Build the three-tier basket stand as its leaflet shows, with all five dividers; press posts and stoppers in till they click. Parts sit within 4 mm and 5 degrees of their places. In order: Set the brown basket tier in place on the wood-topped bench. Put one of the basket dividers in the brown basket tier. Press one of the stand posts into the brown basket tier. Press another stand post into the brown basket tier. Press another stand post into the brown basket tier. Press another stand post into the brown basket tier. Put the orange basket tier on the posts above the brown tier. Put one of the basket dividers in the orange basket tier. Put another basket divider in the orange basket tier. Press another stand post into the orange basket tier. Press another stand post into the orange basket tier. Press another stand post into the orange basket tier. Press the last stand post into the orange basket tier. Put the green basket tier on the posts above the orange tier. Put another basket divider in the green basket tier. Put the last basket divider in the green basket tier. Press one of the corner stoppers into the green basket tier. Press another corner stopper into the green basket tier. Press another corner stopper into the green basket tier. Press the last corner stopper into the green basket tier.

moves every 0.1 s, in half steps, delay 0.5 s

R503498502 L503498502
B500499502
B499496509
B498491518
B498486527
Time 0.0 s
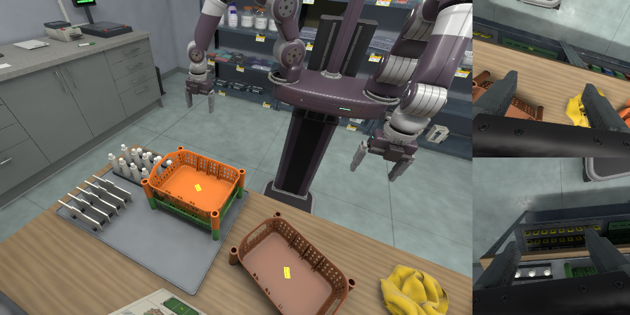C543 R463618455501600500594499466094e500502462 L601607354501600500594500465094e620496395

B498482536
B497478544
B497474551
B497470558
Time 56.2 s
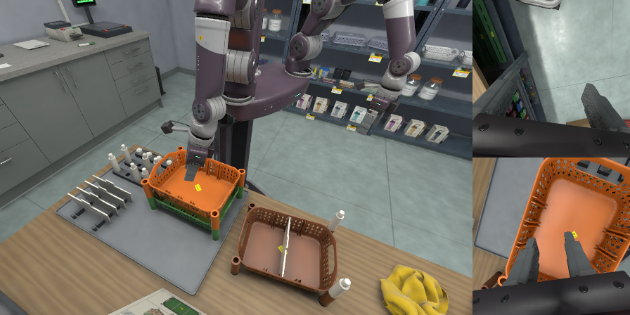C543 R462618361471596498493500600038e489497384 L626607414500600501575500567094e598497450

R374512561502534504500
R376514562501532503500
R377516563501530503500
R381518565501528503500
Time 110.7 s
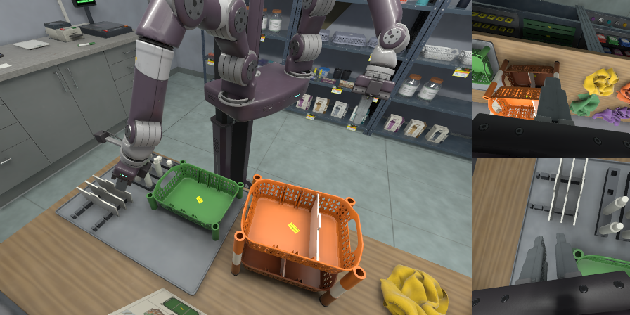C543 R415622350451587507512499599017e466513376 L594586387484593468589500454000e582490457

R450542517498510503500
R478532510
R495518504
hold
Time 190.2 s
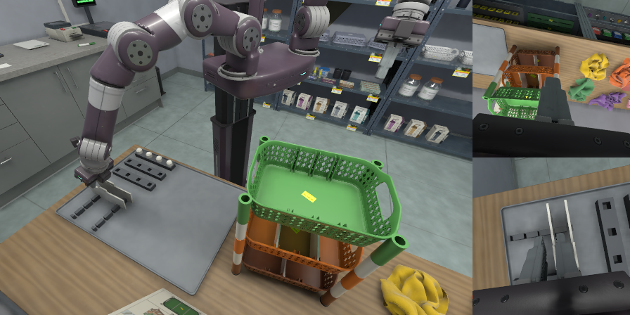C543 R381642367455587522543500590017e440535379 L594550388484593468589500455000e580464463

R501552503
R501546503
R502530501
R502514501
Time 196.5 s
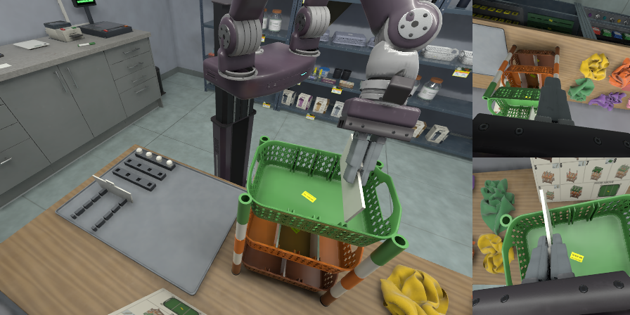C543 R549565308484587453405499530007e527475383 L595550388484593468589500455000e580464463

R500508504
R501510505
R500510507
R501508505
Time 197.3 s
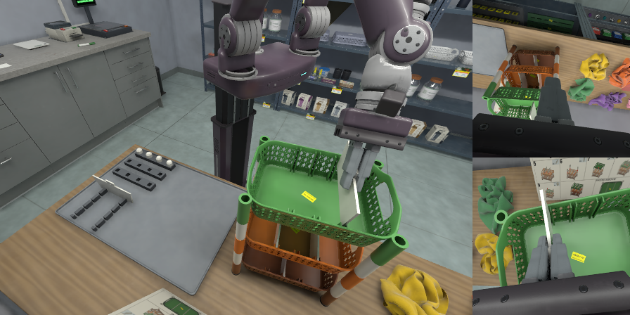C543 R549570309484587453405499530007e528477382 L595550388484593468589500455000e580464463

R501508505
R501508505
R501510505
R501508505
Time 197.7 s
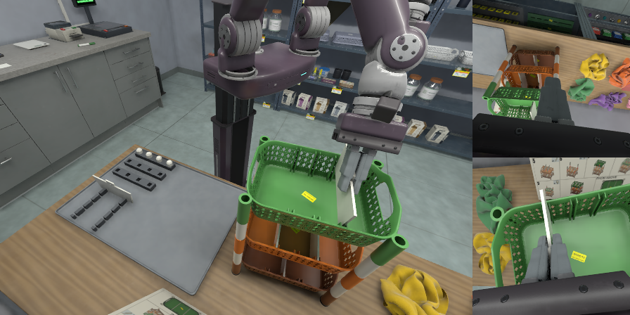C543 R550572310484587453405499530007e529477381 L595550388484593468589500455000e580464463

R500506504
R499506506500498500500
R499506506500496500500
R499504506501496498500
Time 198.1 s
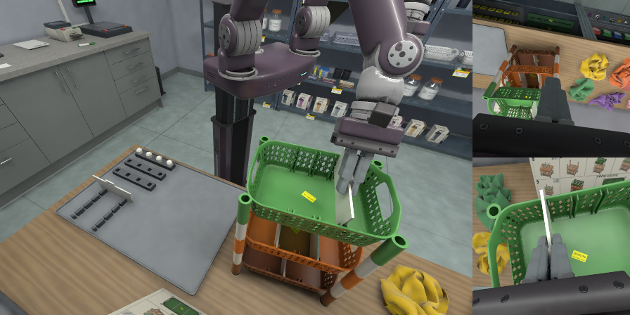C543 R550575310484587453405499530007e530478381 L595550388484593468589500455000e580464463

R499504506501496498500
R500506504500498500500
R501506503500502500500
R501508503500502500500
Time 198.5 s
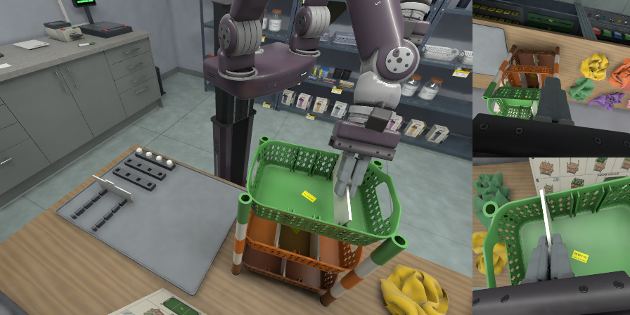C543 R550577310484587452405499530007e530479380 L595550388484593468589500455000e580464463

R501510503 L499498502
R499510502
R499508502
R501508503
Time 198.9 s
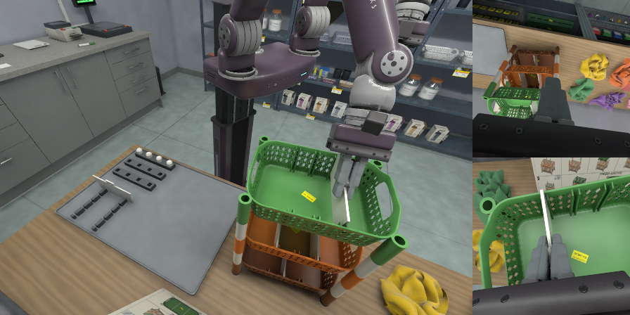C543 R550578311486587452404499528007e530480380 L595550388484593468589500455000e580464463

R501508503
R501508503
R501510503
R499498502500500500500
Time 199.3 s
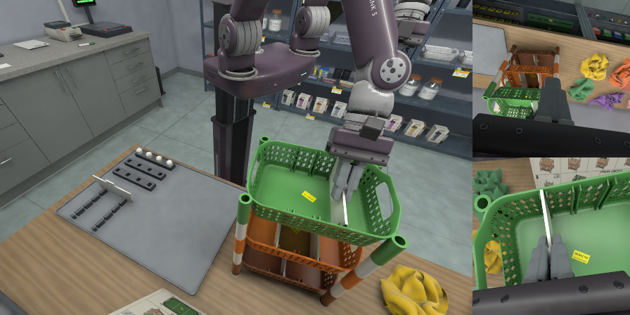C543 R550581311485587453404499529007e531481379 L595550388484593468589500455000e580464463

hold
hold
hold
hold
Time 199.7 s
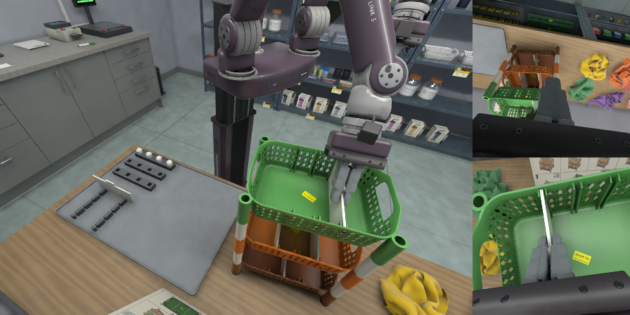C543 R550582311485587452404499529007e531482379 L594550388484593468589500455000e580463463

R501498503
R501498503500500500510
hold
hold
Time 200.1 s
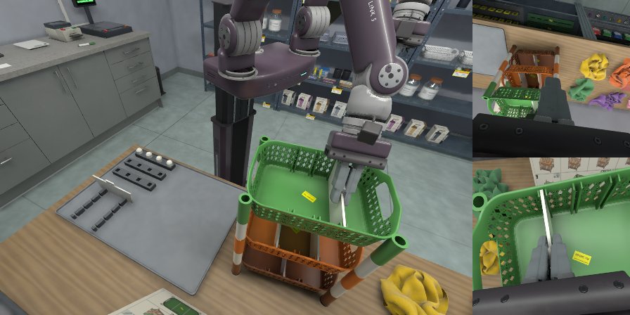C543 R550582311485587452404499529007e531482379 L595550388484593468589500455000e580464463

hold
hold
R498488503
R498474503
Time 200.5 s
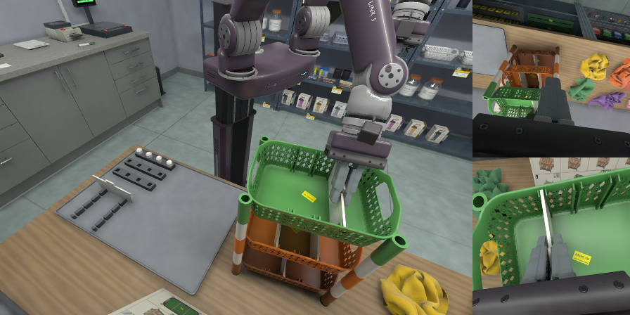C543 R550582311485587452404499529017e531482379 L595550388484593468589500455000e580464463

R498448503
R495422504
R469408514500506500500
R434412526500514500500
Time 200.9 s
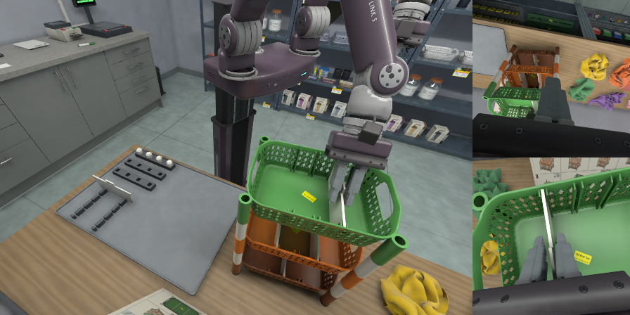C543 R550582311485587453404499529017e531482379 L595550388484593468589500455000e580463463

R402438537502522501500
R381476544502530501500
R371506545502534501500
R368524548502536501500
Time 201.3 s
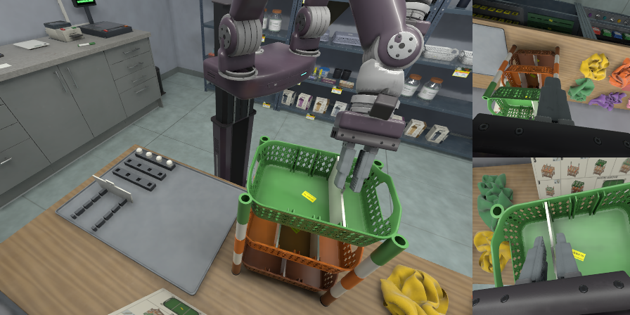C543 R549569311485587452404500529017e528476383 L595550388484593468589500455000e580463463

R372534548501538503500
R374540549501540503500
R376544550499540502500
R375548552499542502500
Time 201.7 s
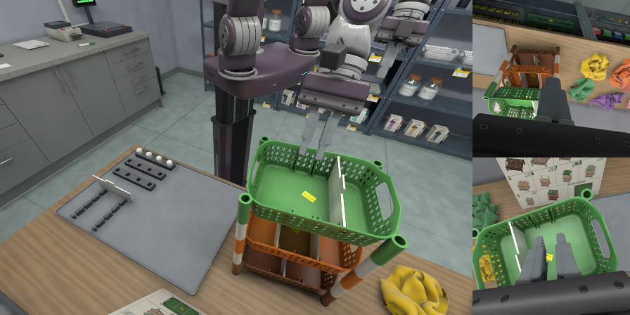C543 R527559319477587456411500546017e517467392 L594550388484593468589500455000e580464463

R378550549501542503500
R379554547501540503500
R381554548499540502500
R383556549499542502500
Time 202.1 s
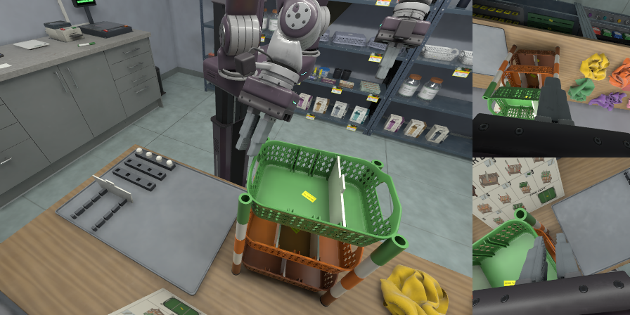C543 R500567329466587464427500568017e509466395 L595550388484593468589501455000e580464463

R385556550501542503500
R385558550501540503500
R386560549499540502500
R387560550499540502500
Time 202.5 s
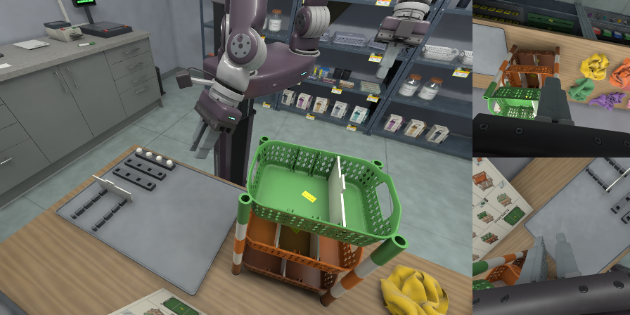C543 R474579339457587476450500587017e501470392 L595550388484593468589500455000e580464463

R388560548499538502500
R388560548499536502500
R390564549501536503500
R393564548501534503500
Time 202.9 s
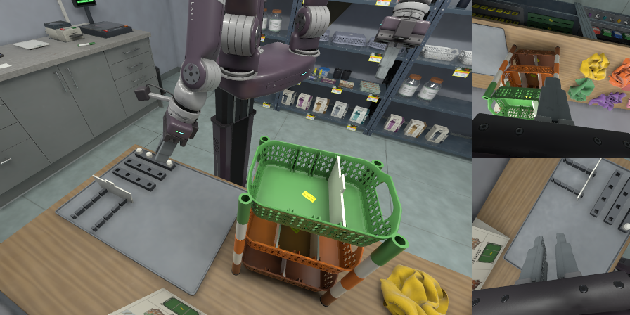C543 R449592349452587490479499598017e489479386 L595550388484593468589500455000e580464463

R394566547499532502500
R395568545498530503500
R397574546500528504500
R401578542501524503500
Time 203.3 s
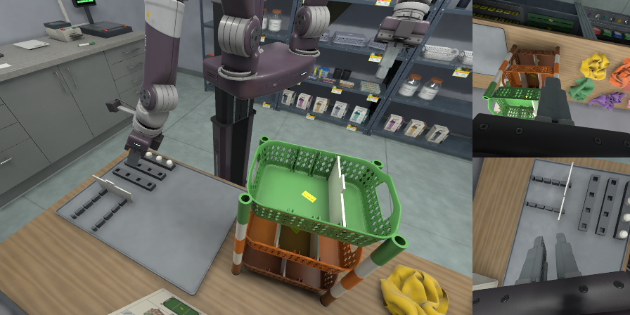C543 R424606359451587504507500600017e473491382 L594550388484593468589500455000e580464463

R417576535499520502500
R437570528499514502500
R464554518498508503500
R486536508
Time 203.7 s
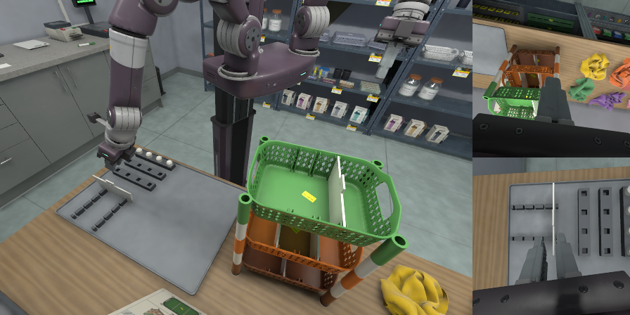C543 R402621368453587515530499595017e455507380 L594550388484593468589500455000e580464463

R498518503
hold
hold
R502498501500500500500
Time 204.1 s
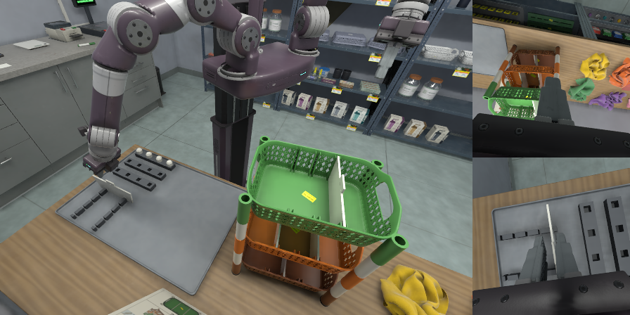C543 R385638375456587522543499590017e441526382 L594550388484593468589500455000e580464463

hold
hold
R502510501
R503524499
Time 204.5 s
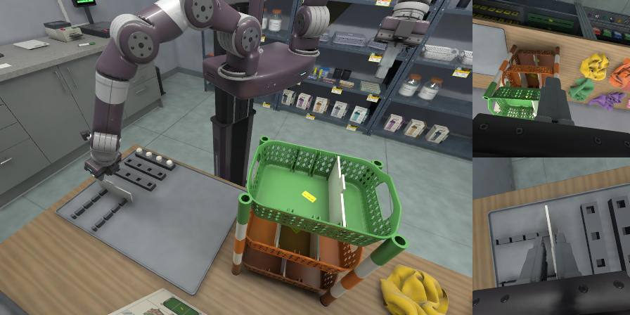C543 R384641375455587522543500590017e440532383 L594550388484593468589500455000e580464463

R503542499
R501552498
R503546499
R502530501
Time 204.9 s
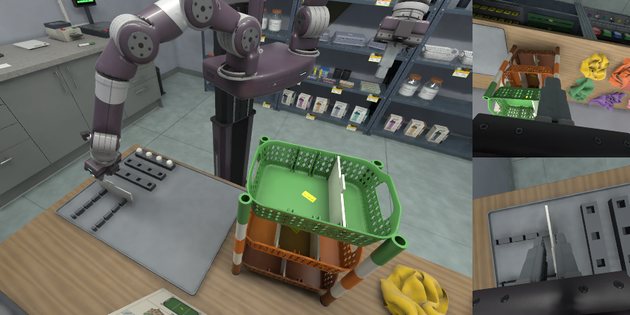C543 R384642375455587522543500590017e440532383 L594550388484593468589500455000e580464463

R502514501
hold
hold
R502498501500500500482
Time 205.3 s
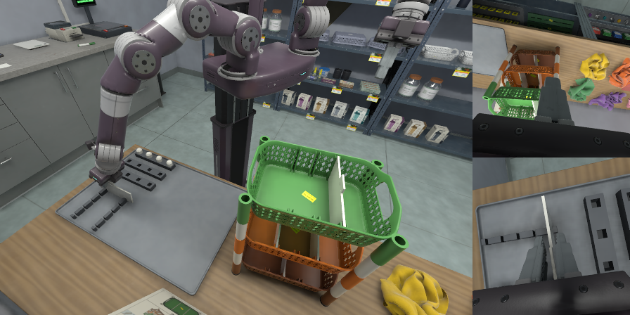C543 R384652375455587522544500590017e440540382 L594550388484593468589500455000e580464463

hold
hold
hold
hold
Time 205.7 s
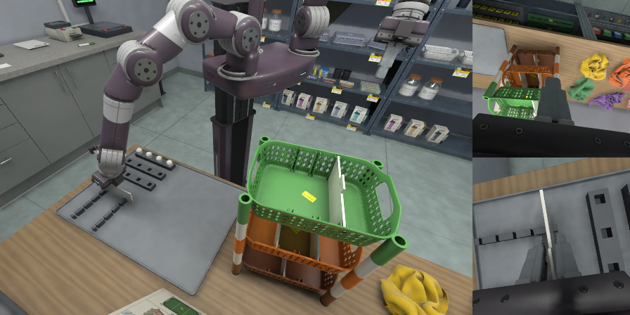C543 R384655375455587522543500590017e440545382 L594550388484593468589500455000e580464463

hold
R502484501
R504470500
R516448496500496500500
R532428489500492500500
R559416479500486500500
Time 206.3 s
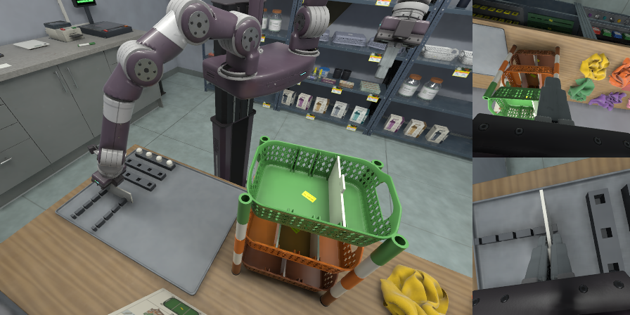C543 R384655375455587522543500590007e440545382 L594550388484593468589500455000e580464463

R580412470501480498500
R592414466501476498500
R596416463501472498500
R596418463501470498500
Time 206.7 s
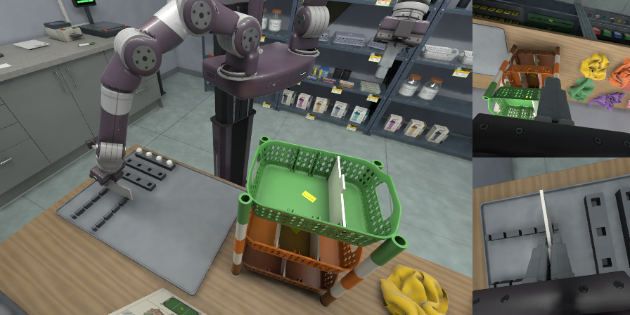C543 R386646374454586520541500591007e441538382 L594550388484593468589500455000e580464463

R598418463501468498500
R598420463501466498500
R598422463501464498500
R599422461501462498500
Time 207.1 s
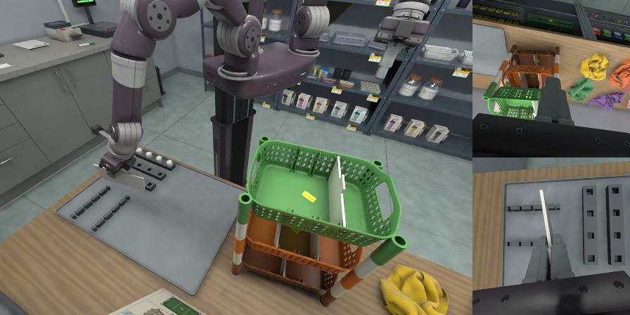C543 R403628367451586512526501597007e452518380 L594550388484593468589500455000e580464463

R600422459501460498500
R602422460501460498500
R602422460501460498500
R602424460501460498500
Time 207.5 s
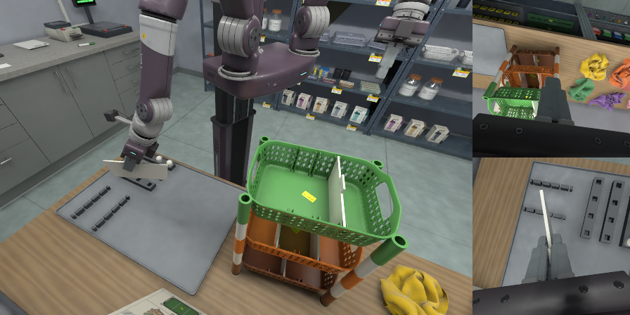C543 R424610358449586500501501600007e469499381 L594550388484594468589500455000e580464463

R602424460501460498500
R605424460501458498500
R605426460501458498500
R608430459499458497500
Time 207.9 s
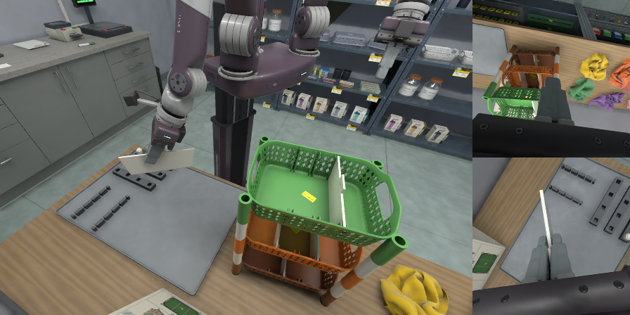C543 R446593349451586485471500596007e485484387 L594550388484594468589500455000e580464463

R609430457499458497500
R608432459501460498500
R612436459501460498500
R618440458499460497500
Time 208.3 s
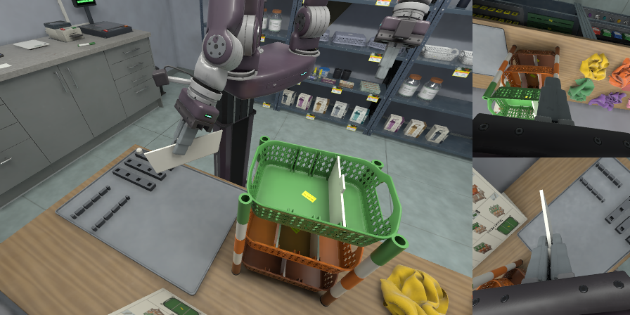C543 R468577339457586472444499583007e496471394 L594550388484593468589500455000e580464463

R618448458499462497500
R620464457501462498500
R618486458501466498500
R591522468499474497500
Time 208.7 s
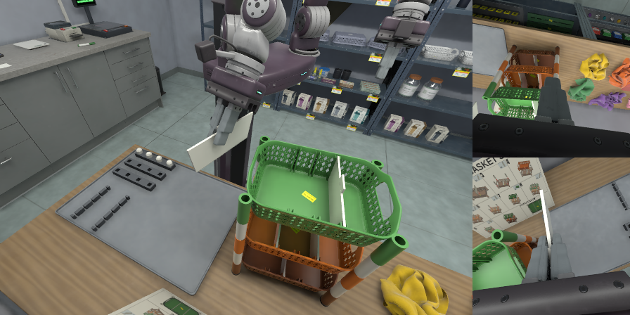C543 R491562330468586461422499562007e503463400 L595550388484593468589500455000e580464463

R559550479499484497500
R528548491498492499500
R510534499
R501516505
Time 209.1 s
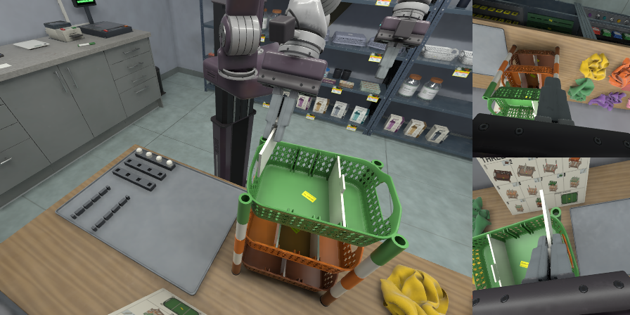C543 R517553320480587454408499539007e508461400 L595550388484593468589500455000e580464463

hold
hold
hold
R500500500
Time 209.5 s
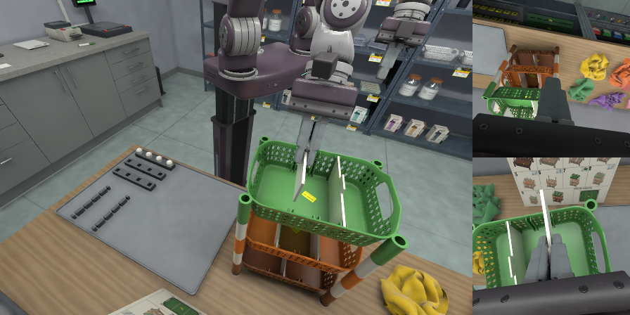C543 R528562316485587452404499529007e515465392 L595550387484593468589500455000e580464463

R498502499
R498504499
R499506497502502501500
R499508497
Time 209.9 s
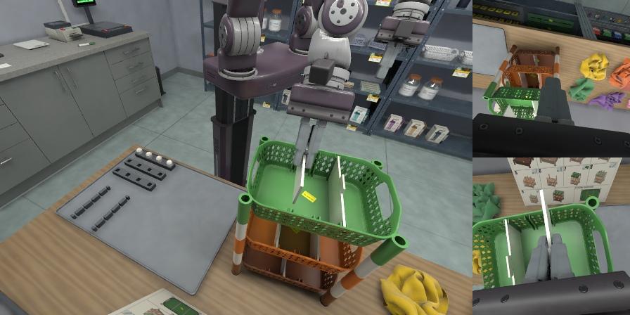C543 R528563316485586452404500529007e515466391 L595550388484593468589500455000e580464463

R500508500
R501508505
R500508507
R500508507
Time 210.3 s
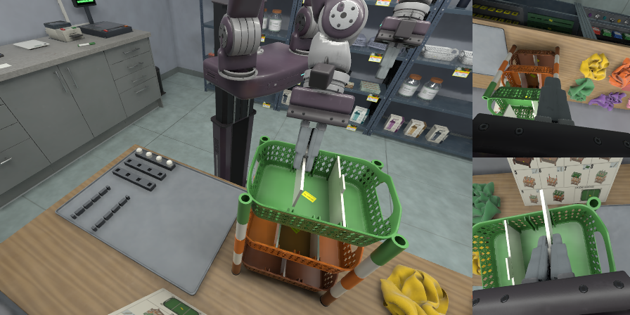C543 R528564315485587452404500529007e515467390 L595550388484593468589500455000e580464463

R499508506
R500508504
R501510505
R501510505
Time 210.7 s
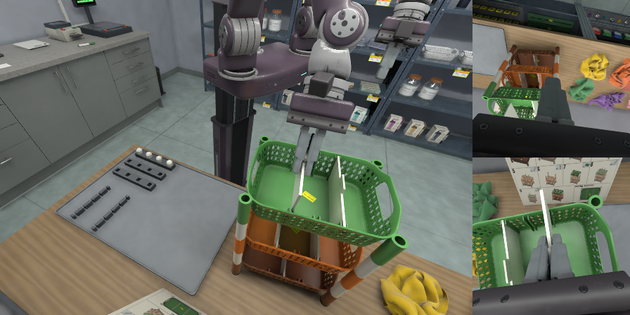C543 R528567315484587453405499530007e516468388 L595550387484593468589500455000e580464463

R501508505
R501508505
R501508505
R501508505
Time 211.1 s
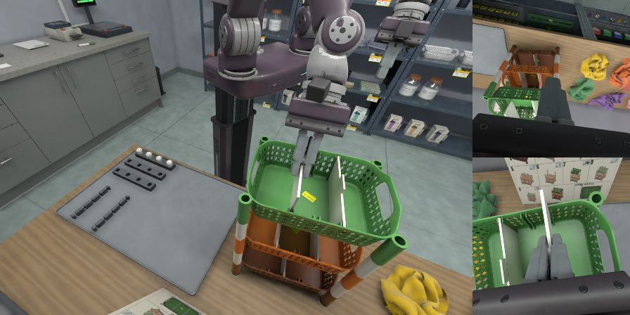C543 R528569316484587453405499530007e517469387 L595550388484593468589500455000e580464463

R501508505
R501510505
R501510505
R501508505
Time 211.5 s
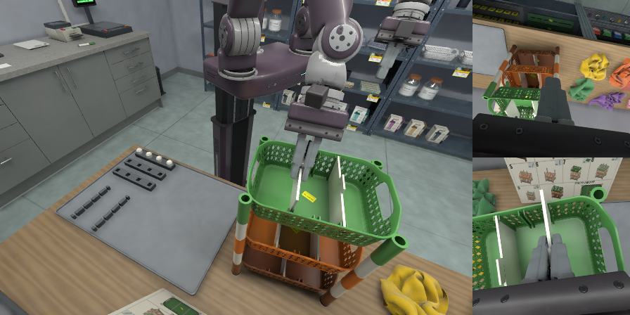C543 R528572316484587453405499530007e517470386 L595550388484593468589500455000e580464463

R501506505
R501506505
R501508505
R499506506501498498500
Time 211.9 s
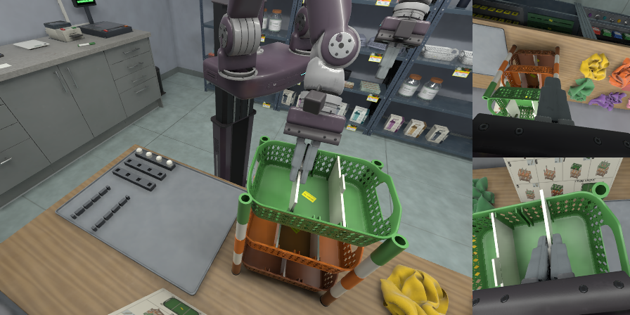C543 R528574317484587453405499530007e518471385 L595550388484593468589500455000e580464463

R499504506501496498500
R499504506
R499506506500496500500
R500508507500498500500
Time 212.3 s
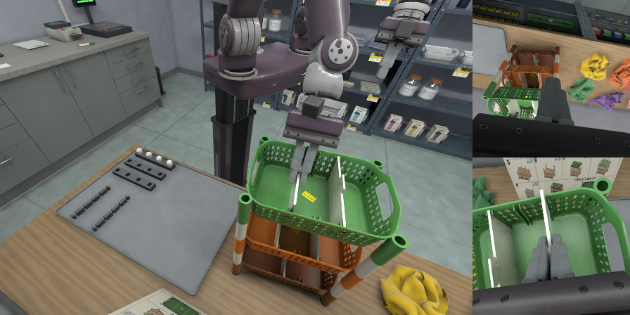C543 R528576317484587453405499530007e519472385 L595550388484593468589500455000e580464463

R501508505500502500500
R501508503
R499510502
R501508503
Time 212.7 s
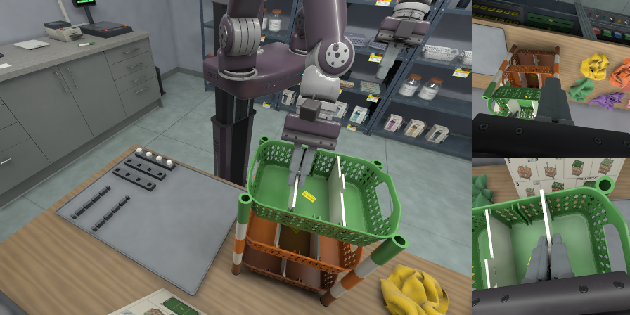C543 R528578317486587453404500529007e518473384 L594550387484593468589500455000e580464463

R501508503
R501508503
R501508503
R501508503
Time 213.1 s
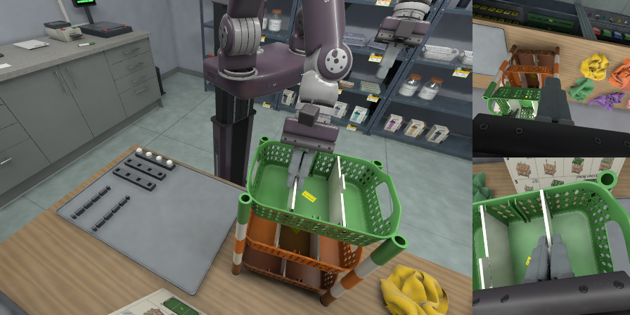C543 R528580317485587453404499529007e519474383 L595550388484593468589500455000e580464463

R501498503500500500500
hold
hold
hold
